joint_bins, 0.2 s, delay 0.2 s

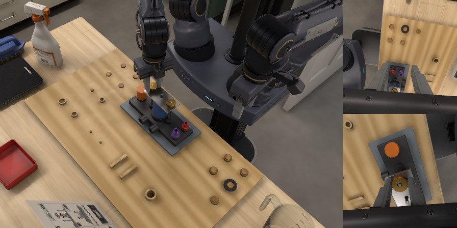R joints -9 30 33 105 -34 67 -17, 379 -30 166, 0 0 -100, -97 24 0, 29. L joints -45 0 -36 87 -20 97 -79, 367 283 355, -1 0 -100, 100 8 -1, 42. Torso joints 537. Base. Camera 873 507 1014, -44 -39 -81, -73 68 6

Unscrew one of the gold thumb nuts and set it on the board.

139 133 144 128 119 134 48 0 128 128 128 128 128 128 128 97 128 128 128 128
